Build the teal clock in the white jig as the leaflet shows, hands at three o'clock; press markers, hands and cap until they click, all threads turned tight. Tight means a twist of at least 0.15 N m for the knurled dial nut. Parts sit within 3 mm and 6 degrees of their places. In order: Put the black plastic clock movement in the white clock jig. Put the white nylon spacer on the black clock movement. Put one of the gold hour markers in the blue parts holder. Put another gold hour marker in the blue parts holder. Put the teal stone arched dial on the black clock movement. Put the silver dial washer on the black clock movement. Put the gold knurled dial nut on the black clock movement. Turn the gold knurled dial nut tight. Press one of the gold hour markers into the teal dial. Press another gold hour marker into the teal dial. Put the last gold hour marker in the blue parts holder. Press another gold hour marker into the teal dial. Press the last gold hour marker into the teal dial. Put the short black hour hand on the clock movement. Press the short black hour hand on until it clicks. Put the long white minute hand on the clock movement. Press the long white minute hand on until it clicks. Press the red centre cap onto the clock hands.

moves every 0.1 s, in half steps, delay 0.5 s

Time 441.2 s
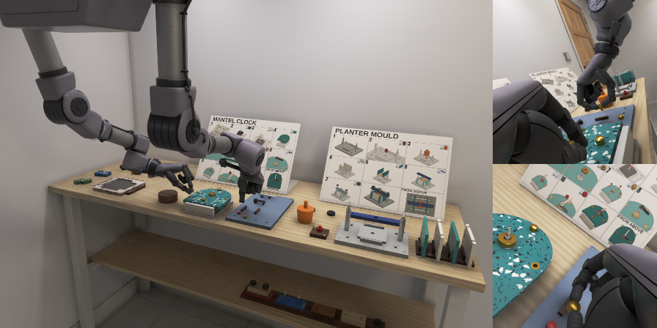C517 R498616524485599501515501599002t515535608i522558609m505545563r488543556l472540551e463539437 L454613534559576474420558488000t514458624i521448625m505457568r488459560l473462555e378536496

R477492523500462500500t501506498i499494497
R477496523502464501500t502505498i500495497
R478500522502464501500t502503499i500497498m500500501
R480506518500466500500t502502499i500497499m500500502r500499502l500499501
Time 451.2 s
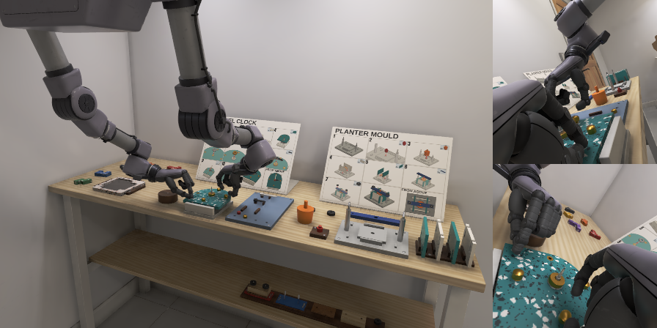C517 R485614537478597511444479580014t516526608i523566609m505544574r489540566l473538559e475536453 L454617534559576474420559489000t514456621i521448626m505456568r488459560l473462555e379535501

Rt500472514i503531512m500537547
Rt500469506i502527504m500559538
Ri501513500m500547519
Ri501506499m500528502
Rt500496500i500503500m500512500
Rm500507500
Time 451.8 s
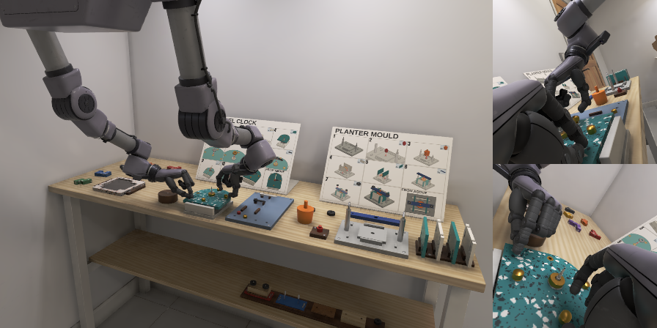C517 R485614537478597511444479580036t515514620i524584624m505547596r489540566l473538559e475536453 L453617534559576474420559489000t514456621i521448626m505456568r488459560l473462555e379535501

Lt501500500i500505498
Lt501493497i499512494m500500499
Lt502488495i499517491m500500497r500500498l500499498
Rt500506502i500498501m500498500 Lt501497499i499507497r500499497
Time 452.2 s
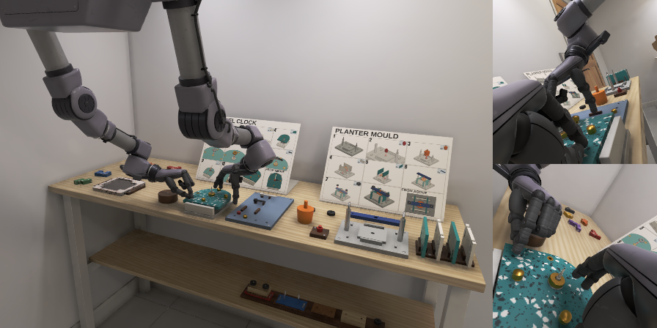C517 R485614537478597511444479580096t515489623i526604625m505601625r489540566l473538559e475536453 L453617534559576474420559489000t514456621i521448626m505456568r488459560l473462555e379535501

R500498500t500510502i499495501m500494500 Lt501505501i500498501m500500497l500499498
R500496500t500513501i499491500m500491500 Lm500499498
R498496499501500498500t500511500i499490500m500490500 Li500499501m500499500r500500501l500500501
R498496499t500509499i499490499m500489500 Lm500500502r500501502
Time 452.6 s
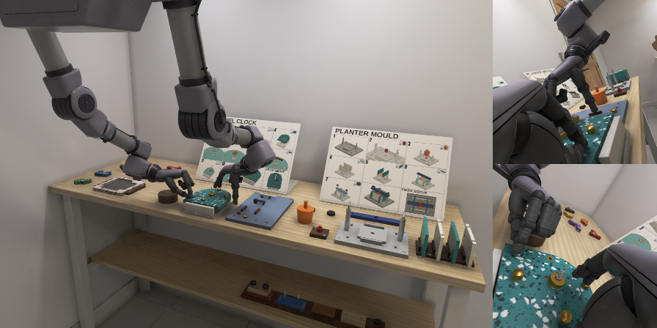C517 R485614537478597511444479580096t515488623i526604625m505606625r489540566l473538559e475536453 L453617534559576474420559489000t512455620i521451624m505456567r488459560l473462554e379535501

R499496497t500508500i499491500m500489500 Lt501496499i499508497m500501503
R501496498t500509500i499490500m500489500 Lt502489496i499515492m500500501
R501496498t500511500i499490500m500489500 Lt502488495i499515491m500500498r500499498l500500499
R498494499503500499500t500511500i499489500m500489500 Lt502497499i500504497m500500497l500499498
